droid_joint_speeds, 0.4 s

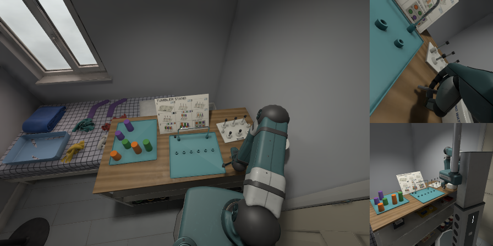R joints 11 70 124 -60 -21, 475 -82 36, 13 -25 -96, 99 9 11, 0, tips 18 33 106, 19 54 108, 6 44 67. Torso joints 815. Base. Camera 13 188 959, 60 12 -79, 20 -98 0

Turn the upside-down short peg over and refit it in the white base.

[-0.06, 0.12, 0.01, -0.35, -0.62, 1.00, 0.000, 0.000, 0.000, 0.000, 0.000, 0.000, 0.000, 0.000, 0.000, 0.000, 0.000, 0.000, 0.000]
